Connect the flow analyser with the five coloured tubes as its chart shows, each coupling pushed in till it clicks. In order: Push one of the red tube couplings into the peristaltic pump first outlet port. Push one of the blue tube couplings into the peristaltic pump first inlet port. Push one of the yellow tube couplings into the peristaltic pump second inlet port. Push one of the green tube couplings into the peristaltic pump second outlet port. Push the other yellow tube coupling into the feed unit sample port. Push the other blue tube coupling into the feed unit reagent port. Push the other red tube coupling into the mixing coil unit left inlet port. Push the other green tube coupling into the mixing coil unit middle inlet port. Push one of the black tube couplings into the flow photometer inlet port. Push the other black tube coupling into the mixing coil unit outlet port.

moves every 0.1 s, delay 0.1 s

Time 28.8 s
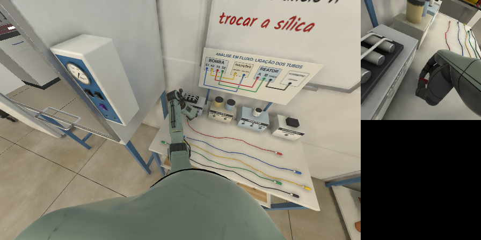C552 R520679404499595530592512464000t520543628i524568631m508554575r487552567e500640311

R497509492497499490500
R496517490t505524485
R497517492t504520488i505479486m500500499r500501499
R499512497t503517491i504483489m500501498r500501498
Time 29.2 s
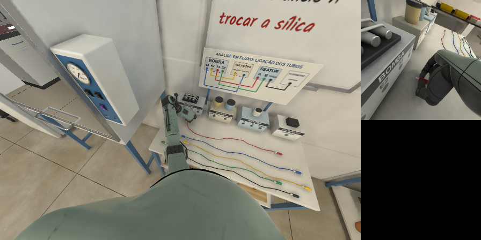C552 R519684400510596527594500465000t520543628i524568631m508554575r487552567e497641308

R499506500t502513493i503486491
R500502500t502511494i502488493
Rm500499501r500500501
hold
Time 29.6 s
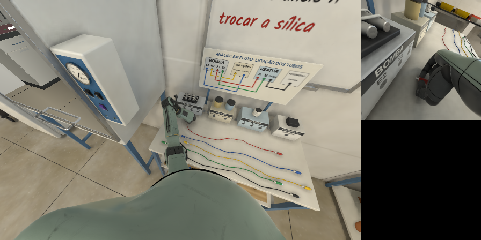C552 R519686400510596527594500465000t520542628i524567631m508555573r487552565e497642307

Rt502509495i502490494
Rt501504498i501496498
Rt501500500i500500501m500501499r500500499
Rt500499500i500501500
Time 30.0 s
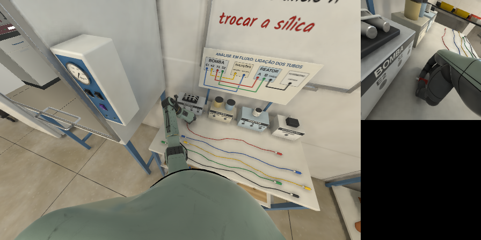C552 R519686400510596527594500465000t520542627i524568631m508554574r486553567e497642307

hold
Rt500499500i500501499
Rt500498500i499503500m500499502r500499501
Rt501493501i499509500m500498504r500498504
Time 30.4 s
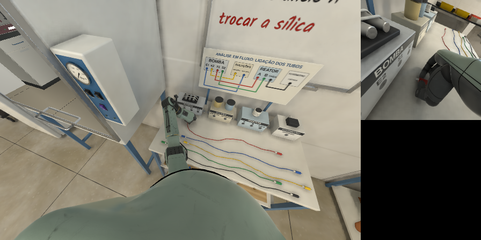C552 R519686400510596527594500465003t520540628i524569631m508555574r487552566e497642307

Rt502490502i499510499m500499507r500497507
Rt502493501i499508499m500499507r500498509
Rt501498500m500500507r500498508
Rm500500507r500499506
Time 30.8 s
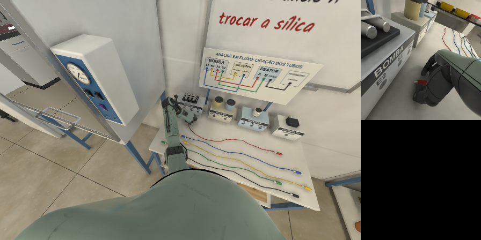C552 R519686400510596527594500465016t522531629i523580630m508553581r487549574e497642307

Rm500500506
Rm500499505r500500502
hold
hold
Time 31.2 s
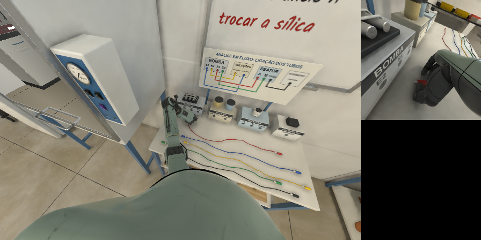C552 R519686400510596527594500465015t522532629i523580630m508552589r487548579e497642307

R499490497i500501500
R498480495
R498476495
R498477494
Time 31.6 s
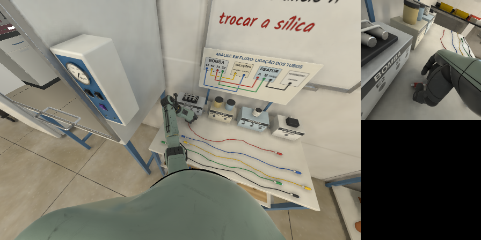C552 R518681399510596527594500465015t522532629i523581630m508552590r487548579e496643307

R498477495
R499479495
R499488497
hold
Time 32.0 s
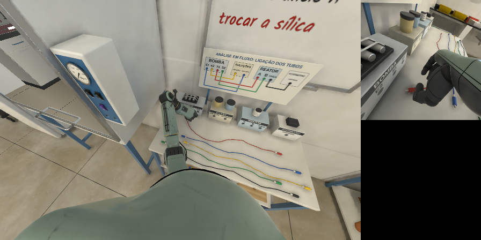C552 R518671397510596527594500465015t522532629i523581630m508552590r487548579e496642307

hold
hold
R500499500
R498503501500496500500
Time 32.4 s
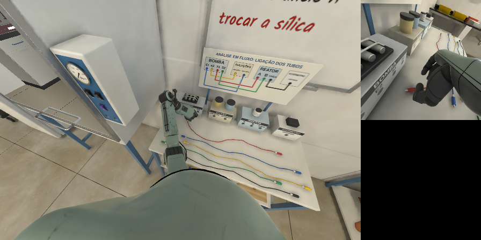C552 R518671396510596527594500465015t522532629i523581630m508552590r487548579e496642307

R494510502501488500500t501504499i501496499m500500499r500500499
R492514502501483500500t500501500i500499500m500501500r500500501
R491513502501482500500t500502500i500498500r500500501
R491513502501483500500t501506498i501494498m500500497r500501498
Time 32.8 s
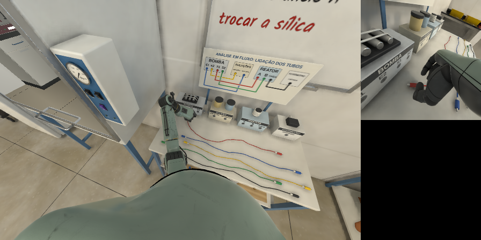C552 R515675398505596529599500484013t522534628i523579630m508553589r487548579e496646302

R491514502500483500500t500499500i500499500m500499500r500501500
R493512502500487500500t500503499i500496499m500500499r500500498
R497505501t500497502i499503502m500500502r500499501
R499501500501499500500t500498501
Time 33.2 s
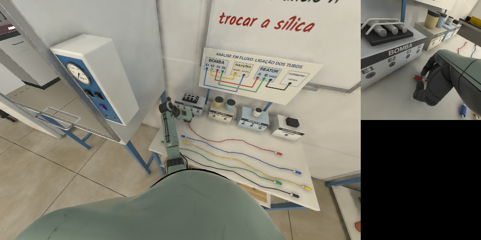C552 R511681398499596529600500505008t522537628i524576629m508552588r487549578e497650295

hold
Ri500501500r500500501
R504502501500501500500
R512506502499503500500
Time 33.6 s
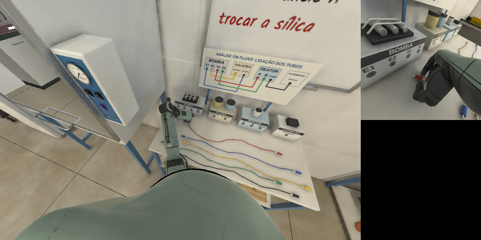C552 R511681399499595530600500505012t522534629i523579631m508552590r487548580e497651294

R514510502
R509513501500501500500
R504513500t500503500i500496500
R501510500t500505500i501495500
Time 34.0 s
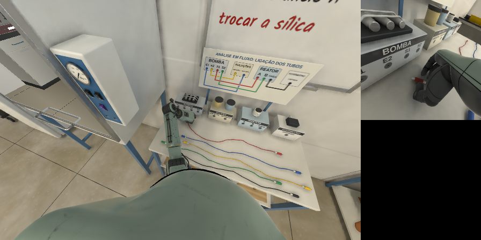C552 R516686399499596529600500502012t522534629i523579631m508552590r487548580e498651295

R500506500i501495500
Ri501495500
Ri500495500
Ri500495500
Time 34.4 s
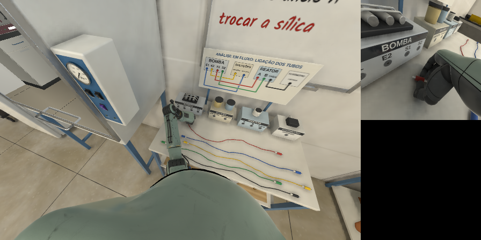C552 R516687399499596530600500502004t523539628i524572631m508552590r487548580e499651294

Rt499502500i500495500
Rt500499500i500499499
Rt500502499i500497498m500500499r500500499
Rt500505498i501495497m500499496r500500496
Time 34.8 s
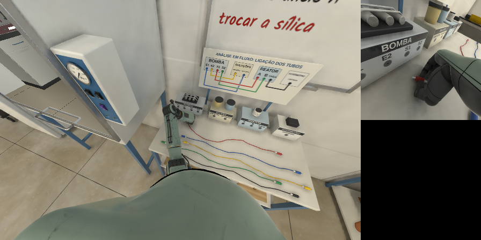C552 R516687399500596530600500502003t523539628i524569631m508552590r487548580e499651294

Rt501508497i502493496
R500497500500501502500t502514494i503487493m500500496r500500496
R501489500500503506500t503522488i504480487m500500496r500500497
R501484501501506509500t502519490i502482489m500500496r500500497
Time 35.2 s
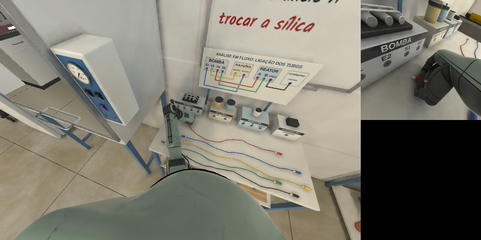C552 R516686399497595530600502501000t523541628i527567630m508552585r487548575e499651294

R501486501501508513500t502517492i501485492m500500496r500501497
R502489501500509515500t501513495i501488495m500500496r500501497
R502489502500509516500t502515493i502486493m500500496r500501497
R503491503500509516500t503518490i503484490m500500497r500501497
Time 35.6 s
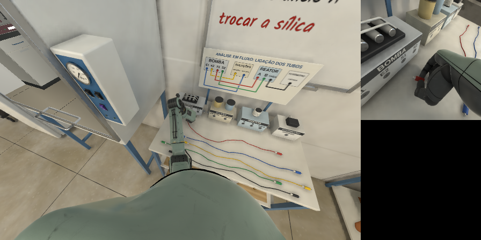C552 R516680400482593532597522489000t522541628i525567630m508552579r487549571e502648299

R505494504500510516500t504521488i504481488m500501498r500501497
R506495505501510515500t504524486i503479486m500502498r500501498
R507498506501509515500t505526484i504477484r500502499
R507500507500509516500i505478484r500502499
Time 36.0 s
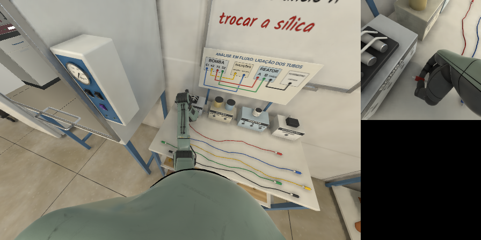C552 R517678402466586537586545475000t522541628i525566630m508553576r487550568e507646303

R507501508500509516500t504522488i504481488m500501499
R507501509501509515500t504523486i505479486
R507501511501508513500t504525484i505477484
R505502509500505509500t505527483i506476483
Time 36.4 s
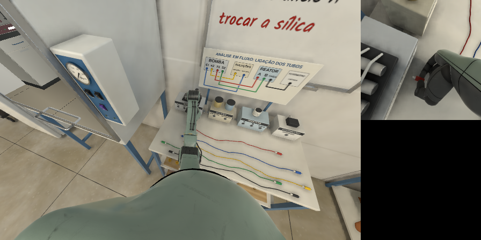C552 R519678406452576544569564465000t522542628i525566630m508555575r487552567e513643307

R503501505500502504500
Rt504525484i505477484
Rt504521487i504481487m500500499r500500499
Rt503517490i503484490m500501498r499501498
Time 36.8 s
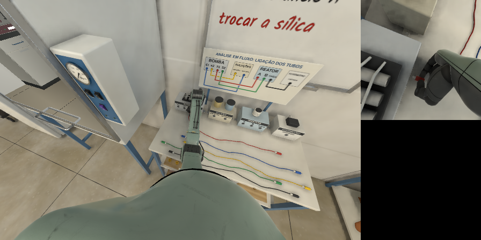C552 R520678408449573545563567462000t522542628i525567630m508555575r487552567e516641309

R500500501t503513493i502488493
R501500504498500501500t502512494i501489494m500499500
R501499506496500502500m500499501r500500501
R502499506
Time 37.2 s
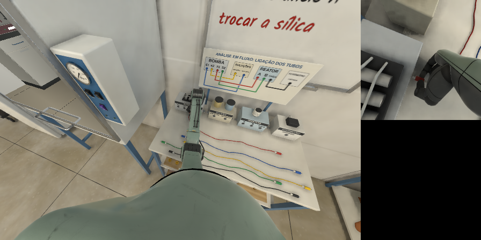C552 R520678410448574544563567461000t523541628i525567630m508555574r486553566e516640310

R503500506
R503499506
R503498506t503514493m500500501r500499500
R503500508501501499500t504516492i503486492
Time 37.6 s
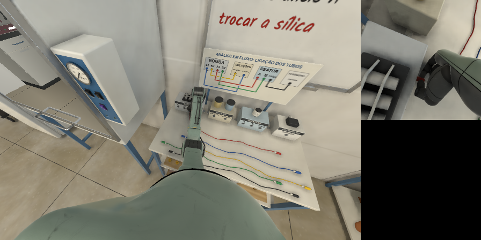C552 R521678412448574543562567460000t522541628i525567631m508554574r486553567e517637314

R503500509503502498500t504519490i503483490
R503500510504503498500t505522488i504481488
R503500510504504498500t507524486i505478485
Rt508526484i505476483
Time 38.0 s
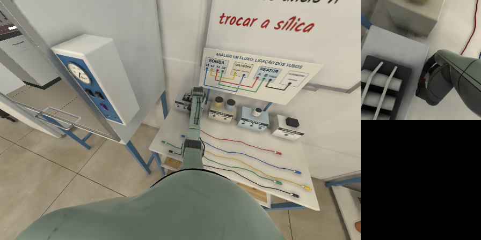C552 R522678414451573547563567460000t519542628i525567631m508554575r486552567e517637314

R502499505
hold
hold
R501500503t506518490i504483489
R500500501t502504498i501495498
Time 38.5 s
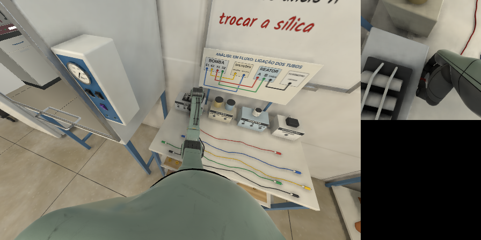C552 R522678414452573549563567460000t519542628i525567631m508554575r486552567e516637313

R500500500t500499500i500501500
R499500499500500500500
Rt500499500i500501500
R498500500i500501500
